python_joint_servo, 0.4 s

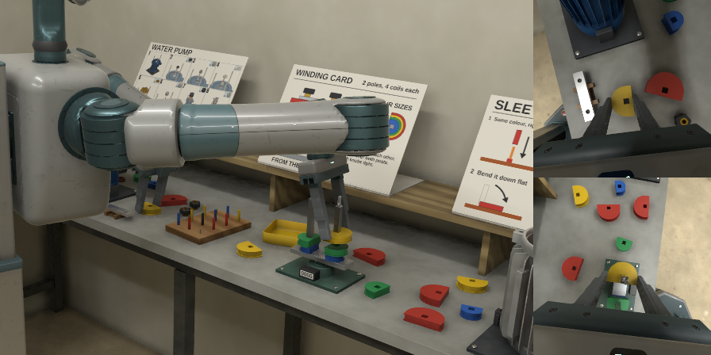R joints 97 40 -103 109 -98 94 -36, 593 -267 120, 7 -29 -95, -97 -26 0, 67. L joints 89 53 -112 128 73 -90 -6, 445 335 18, -3 29 -96, 99 11 0, 46. Torso joints 675. Base. Camera -483 -1404 707, 58 76 -29, 80 -60 5
right.servo_j([1.692, 0.697, -1.797, 1.906, -1.711, 1.644, -0.629])
right.gripper.move(0.067)
left.servo_j([1.554, 0.929, -1.947, 2.242, 1.279, -1.573, -0.098])
left.gripper.move(0.046)
torso.move(0.675)
base.move(0.000, 0.000, 0.000)

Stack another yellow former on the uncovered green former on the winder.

right.servo_j([1.665, 0.694, -1.809, 1.903, -1.738, 1.623, -0.621])
right.gripper.move(0.057)
left.servo_j([1.555, 0.929, -1.951, 2.241, 1.279, -1.570, -0.099])
left.gripper.move(0.037)
